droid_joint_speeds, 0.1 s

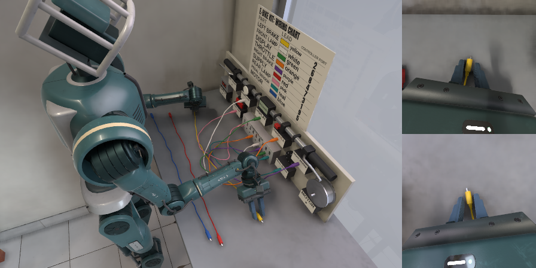R joints 18 -5 -3 84 -39 -101 84, 463 -298 16, 2 -56 -82, -100 -5 1, 23. L joints 15 24 -20 92 -9 -98 87, 460 374 16, 16 56 -81, 96 -29 -1, 23. Torso joints 508. Base. Camera 90 -679 908, 26 67 -70, 93 -36 0

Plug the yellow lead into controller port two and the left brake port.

[-0.01, 0.00, -0.04, -0.03, -0.06, 0.03, 0.05, 0.79, -0.05, 0.03, 0.03, 0.05, 0.06, 0.07, -0.04, 0.79, -0.001, 0.000, 0.000, 0.00]
